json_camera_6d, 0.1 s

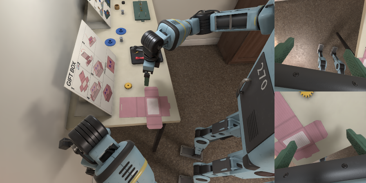R 59 -86 866, -1 55 83, 23 -81 54, 110. L -117 217 580, -1 55 83, 23 -81 54, 110. Base. Camera 1574, 1 -55 -83
{"right": {"position": [0.059, -0.086, 0.866], "rotation": [-0.974, -0.195, 0.120, 0.229, -0.811, 0.539], "gripper": 0.110}, "left": {"position": [-0.117, 0.217, 0.580], "rotation": [-0.974, -0.194, 0.120, 0.228, -0.811, 0.539], "gripper": 0.110}, "base": [0.000, 0.000, 0.000]}

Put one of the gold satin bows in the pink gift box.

{"right": {"position": [0.059, -0.086, 0.866], "rotation": [-0.974, -0.194, 0.120, 0.228, -0.811, 0.539], "gripper": 0.110}, "left": {"position": [-0.117, 0.217, 0.580], "rotation": [-0.974, -0.194, 0.121, 0.228, -0.811, 0.539], "gripper": 0.110}, "base": [0.003, -0.007, 0.013]}
